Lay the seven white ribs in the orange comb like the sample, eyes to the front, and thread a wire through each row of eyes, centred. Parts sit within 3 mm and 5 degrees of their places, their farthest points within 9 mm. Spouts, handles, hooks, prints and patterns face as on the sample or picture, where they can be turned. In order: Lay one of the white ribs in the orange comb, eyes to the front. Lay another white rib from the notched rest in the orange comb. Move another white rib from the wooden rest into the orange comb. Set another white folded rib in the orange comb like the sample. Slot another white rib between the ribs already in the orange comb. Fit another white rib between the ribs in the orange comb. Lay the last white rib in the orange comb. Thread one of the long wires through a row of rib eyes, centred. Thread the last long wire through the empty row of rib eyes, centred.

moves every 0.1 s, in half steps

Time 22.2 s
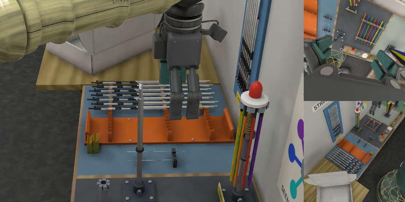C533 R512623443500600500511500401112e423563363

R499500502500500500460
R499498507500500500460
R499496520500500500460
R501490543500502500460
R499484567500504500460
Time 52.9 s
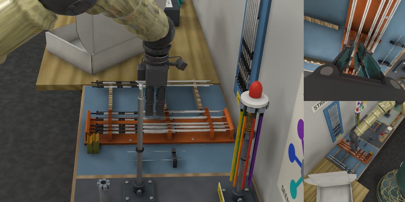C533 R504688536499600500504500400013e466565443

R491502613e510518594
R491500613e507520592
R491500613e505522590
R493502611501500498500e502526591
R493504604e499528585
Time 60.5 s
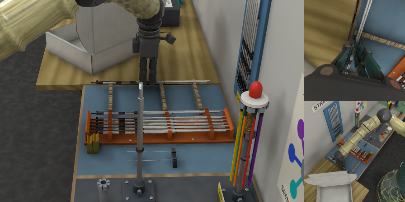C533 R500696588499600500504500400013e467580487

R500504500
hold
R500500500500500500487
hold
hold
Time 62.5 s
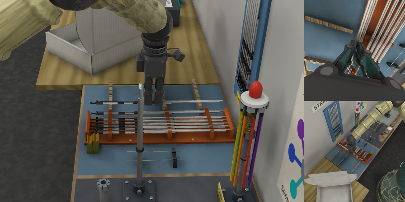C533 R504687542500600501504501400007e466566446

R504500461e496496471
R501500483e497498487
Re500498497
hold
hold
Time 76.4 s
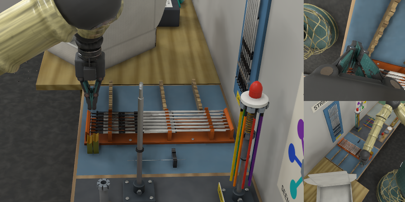C533 R460694550500600498600500506000e472575448

R500500487502500501500
R500500494502500501510
R501500498500500500503
R500498500
R499488502
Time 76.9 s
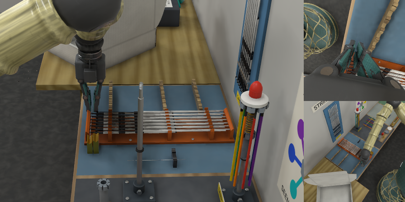C533 R460694548500600499600500506008e472575446

R500476500500502500504e495494491
R508466494498506499500e492488485
R517464486496512499500e487480484
R533474476494522498500e486478483
R544492466493532496500e487484484
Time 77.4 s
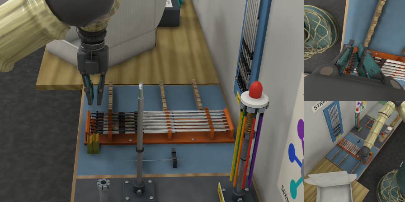C533 R464686545501600496600499496012e469570442

R549500460492534494500e489486485
R549500460492534494500
R551500462492536494500
R551500462491536495500
R549500460491536495500e494490492
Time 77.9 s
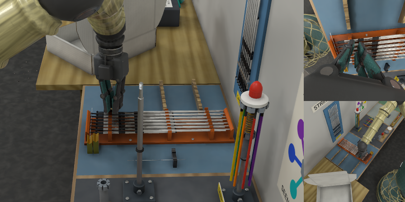C533 R477687534503599488593493464012e466567439

R551500462492536494500e495494491
R551500462492534494500
R549500460492534494500
R551500462492536494500
R549500460491536495500
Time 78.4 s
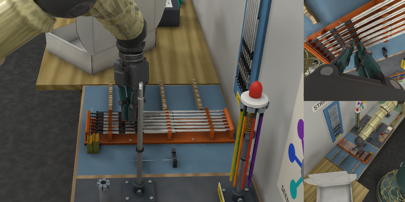C533 R491687524503598481576485437012e465565437

R551500462491536495500e500500497
R548500462492534494500
R549500460492534494500
R551500462492536494500
R549500463494536495500
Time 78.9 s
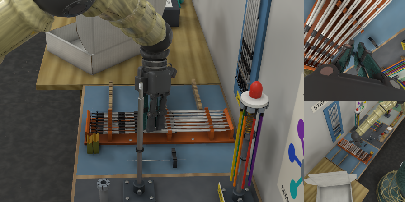C533 R503687514500596474553478418012e464564437

R549500460494534495500e506506500
R550500459492534494500e507508501
R549500460491536495500e506508505
R548500465491536495500e506508508
R548502462492534494500
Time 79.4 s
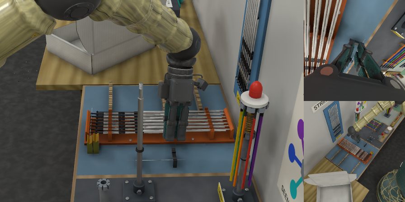C533 R518687503494594468519469407012e466566437

R544512464494526495500
R537522466495518496500
R526526475497510497500
R517522483
R506514492
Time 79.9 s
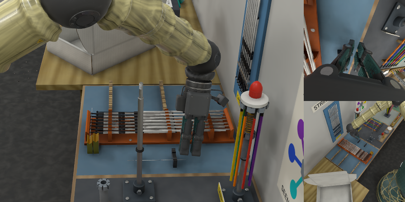C533 R526692495491593466504466406012e469570438

hold
hold
hold
hold
R499510502e505510497
R500518503500498500500
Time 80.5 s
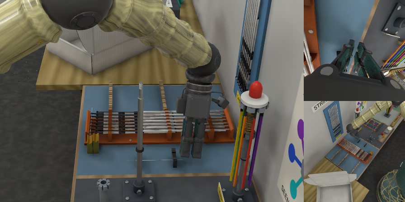C533 R527693494491593466504466406012e469571438

R500522500
R500516497
R498510496
R500506497
hold
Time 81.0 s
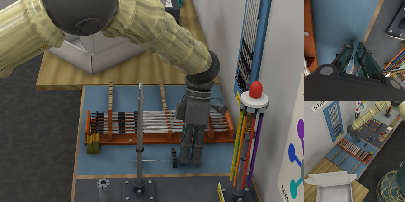C533 R527697494492593465505466406012e470573438

hold
R500500500500500500488
hold
hold
hold
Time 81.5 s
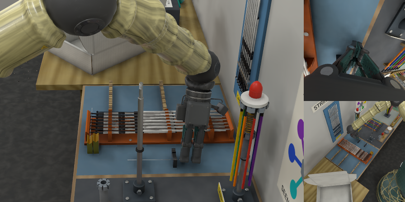C533 R527698494491593465505466406000e470573438

hold
hold
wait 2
R499492502
R499480502
R497460503
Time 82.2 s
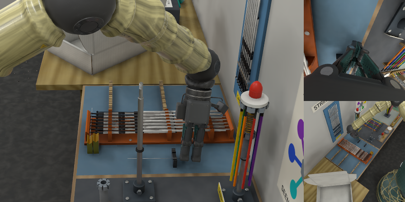C533 R527697494491593465505466406000e470572438

R492444506e482474490
R483444514502492501500e480474486
R471462525505478504500e485478487
R462480533506468505500e488484490
R454494539508464506500e492490494
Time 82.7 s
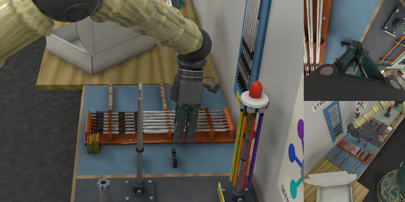C533 R521685499495594467518469407000e465565435

R450500544509464505500e494494495
R447500547509464505500e495496496
R447502547508464506500e498498499
R449502546508464506500e500498497
R449500546509464505500e500500497
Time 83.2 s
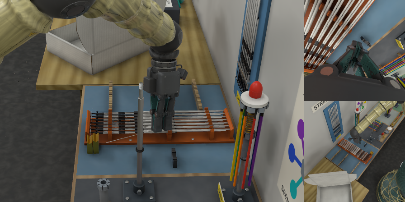C533 R508685510500596473547476415000e464564435

R447500544509464505500e500500497
R446500546509462505500e503502500
R447502547508462506500e504506501
R449502546508464506500e506508502
R449500546508464506500
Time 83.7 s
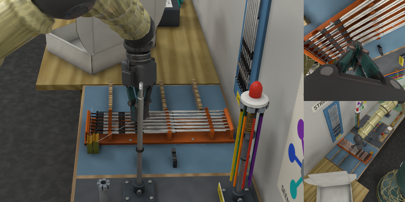C533 R493685523504598481577485438000e465565436

R447500544509464505500
R446502546509464505500
R446502546508464506500e512516505
R449500546508464506500
R450500544509464508500
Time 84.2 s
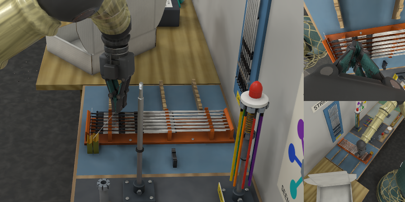C533 R479686535504599490594493466000e467567438

R447500544510464506500
R449502546509464505500e512516513
R449502546509464505500e516520516
R454500539506468505500e514520514
R464500530505476504500
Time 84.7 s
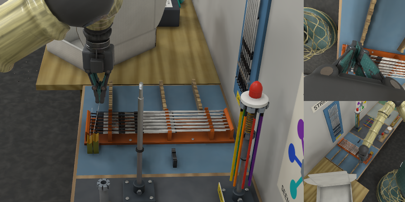C533 R465686547501600498600499498000e470571442

R479500519505484504500
R491500508
hold
R500500500
hold
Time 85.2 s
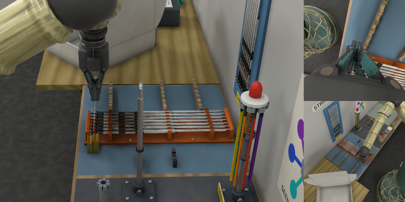C533 R462686550499600500600501505000e471573443

R498500506
R493500518
R486502538
R477504562e500502562
R473504582e500508581
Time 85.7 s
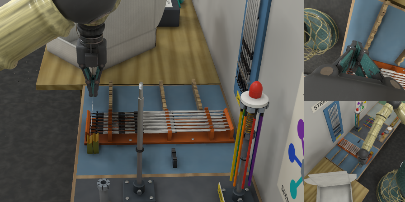C533 R459686557499600500600501505000e470573452

R476504594e498512590
R482508587e497516584
R490514568501500498500e498516564
R496518541
R499522520
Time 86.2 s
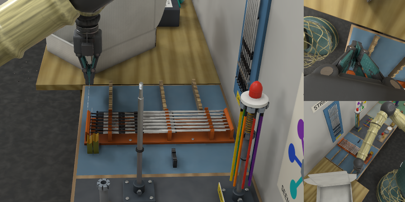C533 R455689577500600499600500505000e470577471

R500520506
R500512500
hold
hold
hold
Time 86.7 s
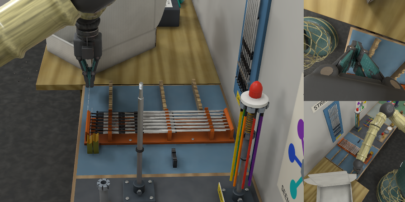C533 R455692577500600499600500505000e470578473

R499500510500500500500
R502500520
R515500520
R528502513497500500500e509518505
R534504503
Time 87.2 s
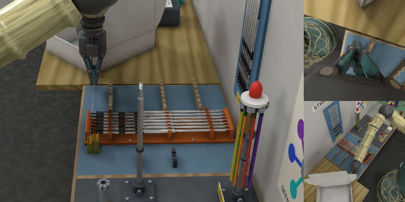C533 R459692581499600498600501505000e471580475

R528506498500500500500
R514502496
hold
hold
hold
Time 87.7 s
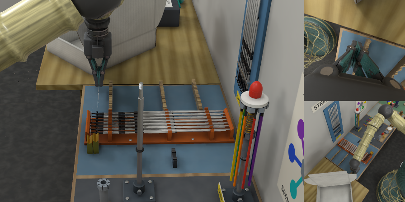C533 R462693581500600498600500505000e472581474

R500500497
R501500490
R500498484
R500498482
R501500477
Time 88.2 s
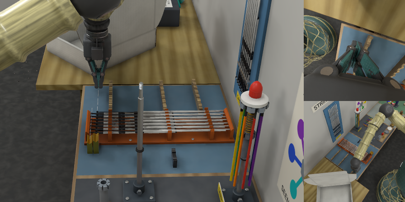C533 R462693578500600498600500505000e472580472

R502500473
R502500470e505498473
R500500472e505498473
R500500472e503496474
R500498472e502494473
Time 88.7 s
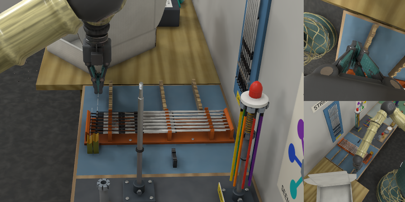C533 R463693569500600499600500505000e472579465

R503498471
R503500471
R502500470
R502500470
R502500470
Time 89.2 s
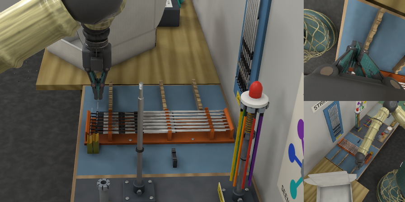C533 R463693561500600499600500505000e472577458

R502500473e502500473
R499500473e503502471
R500500472
R501500477497500500500
R500500482496500499500
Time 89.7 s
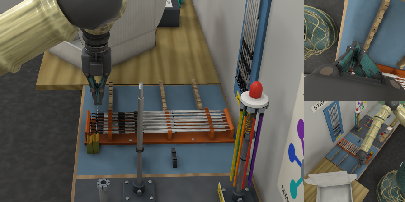C533 R463693554500600498600500505000e472576452

R501500483
R501500483
R502500486
R502500488
hold
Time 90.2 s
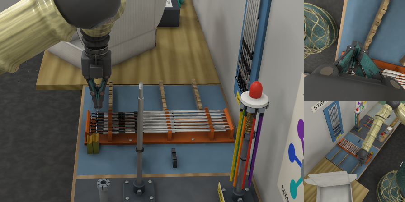C533 R464693550500600497600500505000e472575449

hold
hold
hold
R498498499
hold
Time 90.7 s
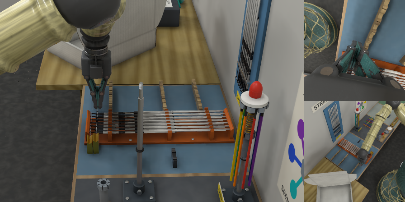C533 R464693550500600497600500505000e472575449

hold
hold
R501500493
R501500483502500501500e505506478
R501500483
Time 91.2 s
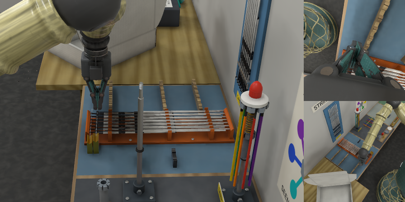C533 R464693548500600497600500505000e472575447

R502500488
R500500500
R499500507
hold
R500500503500500500510
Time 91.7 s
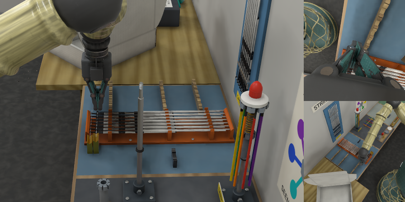C533 R464693548500600497600501505000e472575446

R500500500500500500503
hold
R500490500
R500474497500500500540
R497456485500500500540e486480470
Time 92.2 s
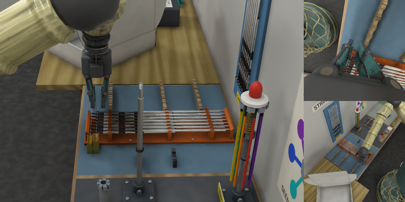C533 R464689548500600497600501505019e471574445

R496446468500500500540e483476449
R495452446503502500540e481478429
R495462438503502500540e482482419
R495474446503500500540
R497484466502500501533
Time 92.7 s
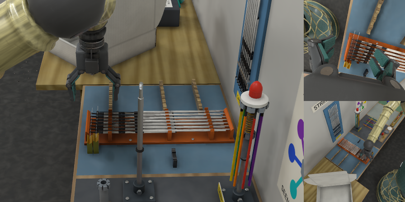C533 R463679534500600500600500505111e467569428

R499494486
hold
hold
hold
hold
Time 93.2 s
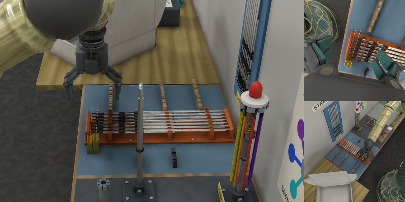C533 R463679533499600500600501504112e466568425

hold
hold
hold
hold
hold
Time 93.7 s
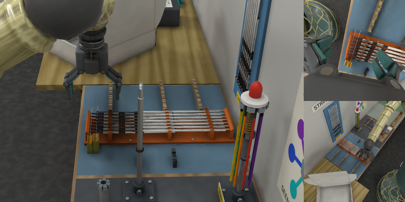C533 R463679533499600500600501504112e466568425

done
